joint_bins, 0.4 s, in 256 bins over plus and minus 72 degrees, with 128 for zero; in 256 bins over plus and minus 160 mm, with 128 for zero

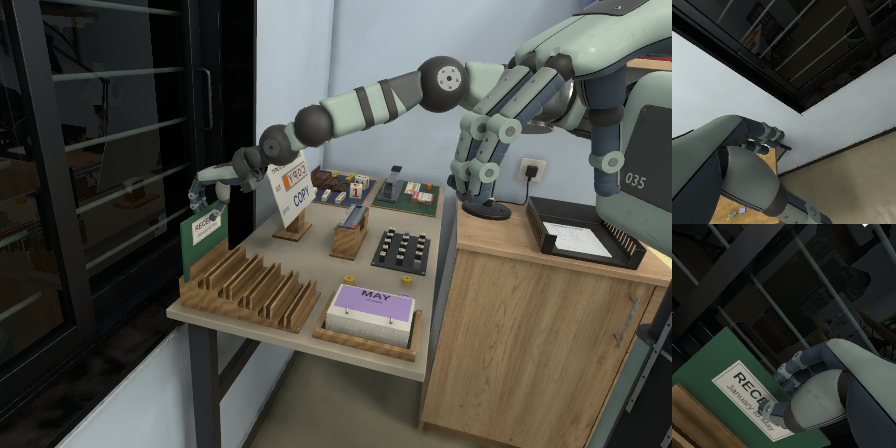R joints 100 7 18 39 27 -4 -6, 766 -296 995, 24 -10 -97, 88 -39 26, 17, tips 13 24 104, 18 55 105, 3 54 105, -11 55 102. L joints 155 45 55 108 70 -14 -30, 492 242 1245, 0 0 -100, -100 0 0, 81, tips 13 10 103, 18 -89 104, 3 -89 105, -11 -90 102. Torso joints 804. Base. Camera 661 472 1315, -17 -90 -40, -98 15 8

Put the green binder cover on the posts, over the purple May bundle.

128 128 128 128 128 128 128 11 128 133 128 128 123 128 128 122 128 128 122 128 128 128 128 128 128 128 128 255 128 128 128 128 128 128 128 128 128 128 128 128 128 128 128 128
